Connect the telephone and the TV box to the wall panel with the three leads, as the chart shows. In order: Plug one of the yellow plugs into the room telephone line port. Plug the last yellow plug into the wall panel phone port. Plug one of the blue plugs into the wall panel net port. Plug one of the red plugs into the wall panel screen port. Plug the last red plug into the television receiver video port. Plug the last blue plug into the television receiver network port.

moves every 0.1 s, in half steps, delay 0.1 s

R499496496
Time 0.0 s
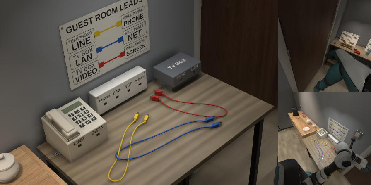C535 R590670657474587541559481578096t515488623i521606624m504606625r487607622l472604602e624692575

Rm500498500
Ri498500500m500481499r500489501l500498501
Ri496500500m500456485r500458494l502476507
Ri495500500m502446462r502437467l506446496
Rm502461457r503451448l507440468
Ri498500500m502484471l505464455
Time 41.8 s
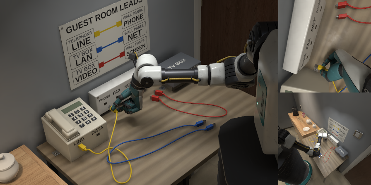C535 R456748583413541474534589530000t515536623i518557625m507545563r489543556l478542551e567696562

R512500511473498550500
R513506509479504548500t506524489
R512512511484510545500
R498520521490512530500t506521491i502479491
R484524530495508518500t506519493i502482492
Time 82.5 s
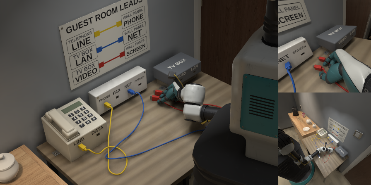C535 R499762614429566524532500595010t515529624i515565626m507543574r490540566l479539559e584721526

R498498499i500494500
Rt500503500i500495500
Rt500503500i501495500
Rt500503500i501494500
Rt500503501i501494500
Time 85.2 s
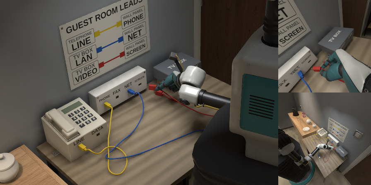C535 R498747613420558516538527589000t514535624i516553626m507544565r490541558l479541553e587720529

R498496494452516529500
R497496497452514527500t502509497i502489496r500501499
R497494497452514527500t501510497i502488496m500500499l500501499
R496494499450514528500t501512497i502487496m500501498
R496496499449514526500t502513496i503486495r500501499
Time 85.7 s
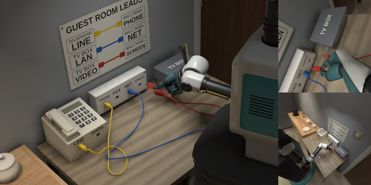C535 R496746612409541507536568564000t514535624i516553626m507545564r490542557l478542552e591717538

R496496501449514524500r500501499l500500499
R496496499449514524500t502515496i502486495r500501499
R496498499449514524500t502516496i501486495
R496500499449514524500
R496502499450514522500
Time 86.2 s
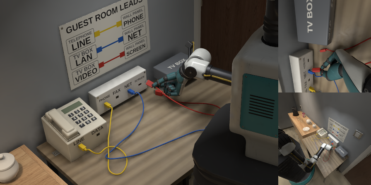C535 R495746612403524505524594524000t514535625i520550626m507545563r490543556l478542551e596711548

R495506497448514522500
R494510495450514522500
R494514500456514520500
R483520512469512514500t503514495i499488495m500500499
R474526525481508508500t502513496i498489496
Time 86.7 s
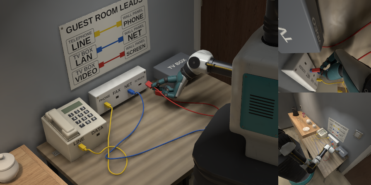C535 R493749613401510511508599485000t513535625i520551626m507545563r490543556l478542551e595708554

R471522528493502504500t502509497i498493497m500500501
R477516522t503509498m500499502r500500501l501500502
R487506512t504512497i502491497m500499503r500499502l501499502
Rt504511498i501493498
Rm500500502
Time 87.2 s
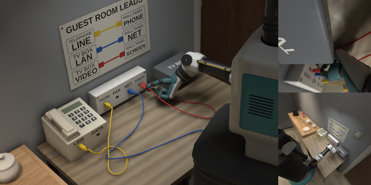C535 R488753618401508511506598481000t512534625i517550625m507544565r490542558l479541553e587708555

Rr500500501l500500501
Rt504512497
hold
R499498498498500501500
R499500498492500507500
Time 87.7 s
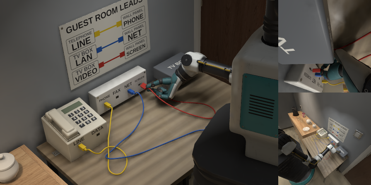C535 R488753618401508511506598481000t512534625i517550625m507544566r490542559l478541554e587708555

R501500498485500513500
R501502498479500519500
R501504498475500522500
R499504498475500522500
R499504496477500520500
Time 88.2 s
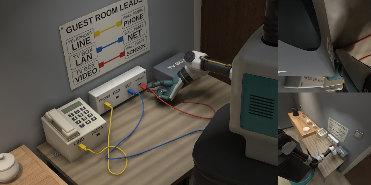C535 R489754618401495511491593465000t512534625i517550625m507544566r490542559l478541554e586706559

R497500497482500516500
R498500499486500510500
R498500499494500506500t504513497i502491497
Rt504514496i502490496m500500499r500500499l500500499
Rt504515496i502489496m500500498r500501498
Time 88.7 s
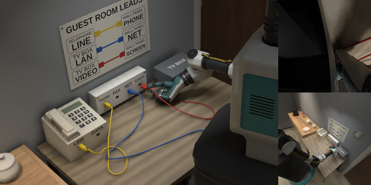C535 R488754619401489512485588456000t512534625i518550625m507544566r490542559l478541553e583705561

R499502496t504516495i501487495l500501498
Rt504517495i502486494m500500498r500501498
Ri503486494
hold
Rm500501499
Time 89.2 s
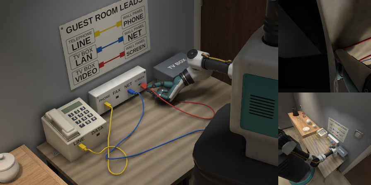C535 R488754618401489512485588455000t512537625i523548625m507544564r490543557l478542551e583705561

R499502498t504514496i496490496
Rt503505498i497497499m500500501
Rt504505499i497495498r500500501
Rt506507498i500492496
Rt507509497m500500499r499500500
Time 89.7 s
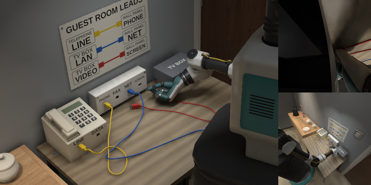C535 R488754619401489512485588456000t508543623i518543623m507545564r490543557l478542551e583705561

hold
Rr500500499
Rt508509498r500500499
R500500494504500499500t508506498i501496498m500500501r500499500
R502498493510500491500t507498500i499506501m500499505r500498504l500500503
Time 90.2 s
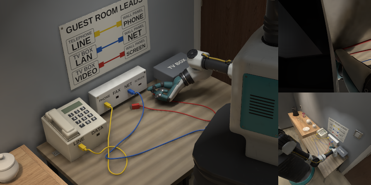C535 R488754618401489512485589456000t508544623i518543623m507545563r490543557l478542551e583705561

R504494493519500480500t507489502i497517503m500499509r500499504l501497505
R505490490527500471500t507487502i497519503m500501507r500499507l500498504
R507482488535500464500i497519502m500500506r500499505
R505478488538502459500i499507500r500499505l501500502
R507474488541502456500r500500502l501500502
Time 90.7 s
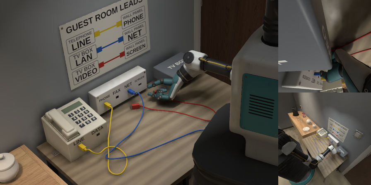C535 R490753616401512511509597478008t515531624i515564625m507544574r490540565l478539557e588708555

R507472488542502454500i500499500
R508470485542502454500l500500502
R505470484542502454500
R504474486545494463500
R500480487546480473500
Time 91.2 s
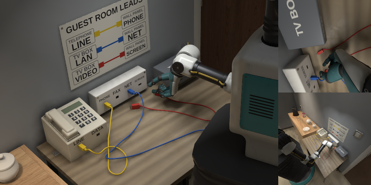C535 R492748614411541520544589512008t515530624i515563625m507544574r490540566l478539559e580715544

R496488489547470483500
R495490489548464487500
R495492489549462489500
R495490489548462487500
R492490488546462488500
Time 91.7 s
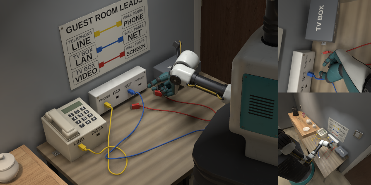C535 R491746611412545512543569557008t515530624i515563625m507544574r490540566l478539559e581719536

R492488488548462487500
R492490488548464487500
R493490485548464487500
R492488486548464487500
R493488485548464487500
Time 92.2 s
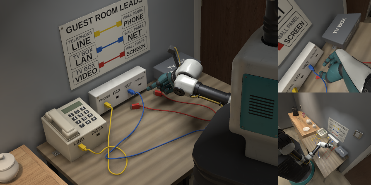C535 R489744608415552504525535590008t515530624i515563625m507544574r490540566l478539559e584720530

R492488486546466488500
R493490485546466488500
R492490486545470488500
R494490487539474490500
R495492489531480491500
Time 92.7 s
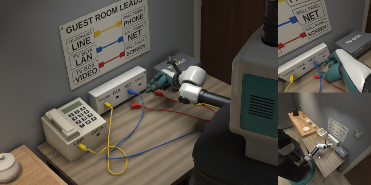C535 R488743605420560503501496600008t515530624i515563625m507544574r490540566l478539559e587721527

R496494493523484493500
R496496495515490495500
hold
R499496498
hold
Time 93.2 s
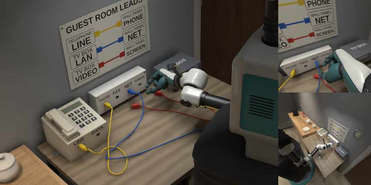C535 R487742605422562504493485599008t515530624i515563625m507544574r490540566l478539559e588721526

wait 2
R499496498e503506503
Re506514506
R499496498e507526508
Re508532512
Re506536513
Re507536515
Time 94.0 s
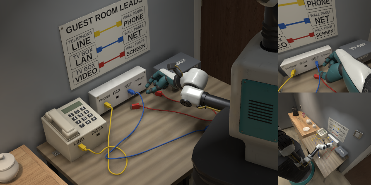C535 R487742604422562504493485599008t515530624i515563625m507544574r490540566l478539559e589727528

Re507534515
R499496498e506528513
R499498498e505518509
hold
hold
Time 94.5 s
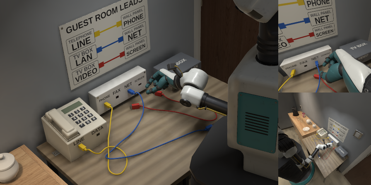C535 R487742605422562504493485599008t515530624i515563625m507544574r490540566l478539559e589733530

hold
R499498498
hold
hold
R498510499
R496522499500498500500
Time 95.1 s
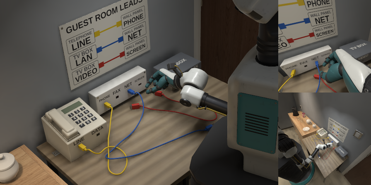C535 R487743605422562504493485599008t515530624i515563625m507544574r490540566l478539559e589733530

R496536501500496500500
R494544502502494499500
R492552502
R486552502500496500500
R479546500
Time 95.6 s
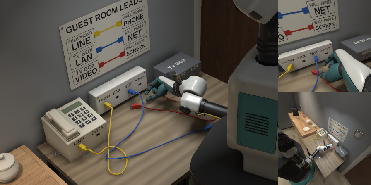C535 R485754605422562501489485598008t515530624i515563625m507544574r490540566l478539559e587734528

R473536500500498500500
R470528499
R475522499
R483516499
R489510497
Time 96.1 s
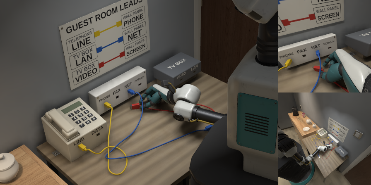C535 R480762606422562500488485598008t515530624i515563625m507544574r490540566l478539559e579734527

hold
hold
R499500498
Rt499504500i500496500
hold
Ri501496500
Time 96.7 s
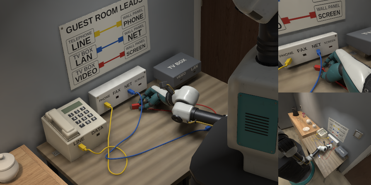C535 R479762605422562500488485598004t517533624i515560625m507544574r490540566l478539559e579734527

Rt498504500i500496500
Ri500496500
Rt498502499i500498499
Rt499507498i501492498m500500498r500500499l501500499
Rt500512496i502488496m500500497r500500497l501500497
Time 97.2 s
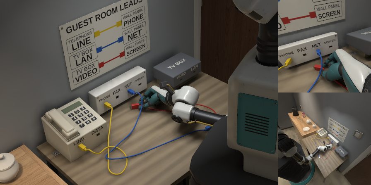C535 R479762605422562500489485598001t517535624i516558625m507544574r490540566l479539559e579734527

R500496500m500500497
R500490500t499508498i501493498m500500497r500500497l501500497
R506486500t499505499i501495499m500500497r500500497
R517484501t500504499i501496499m500500497l500500498
R530488501t500505499i501495499m500500497r500501498l500501498
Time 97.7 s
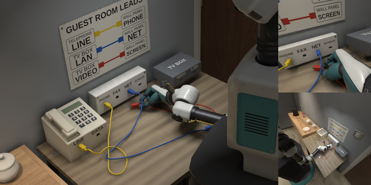C535 R480761606422563500489485598000t516537624i516556626m507544569r490540561l479539555e580734527

R540488502i501495498
R547490502
R547488502
R540484502
R534478502
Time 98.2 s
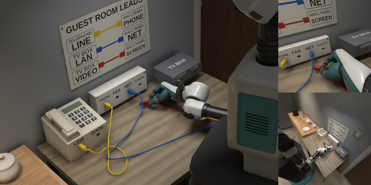C535 R491759607422562500489485598000t516537624i516556625m507544567r490541560l479540554e592732530

R523474501
R516476499
R508482500
R504490499
hold
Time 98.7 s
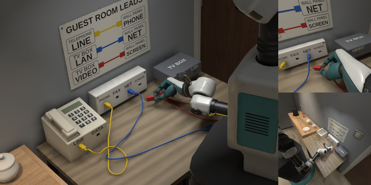C535 R495754607422562501489485598000t516537624i516556625m507544567r490541560l479540554e598731532

hold
hold
R499480502
R499464504498500501500
R495456506485506507500
R495466504471510513500
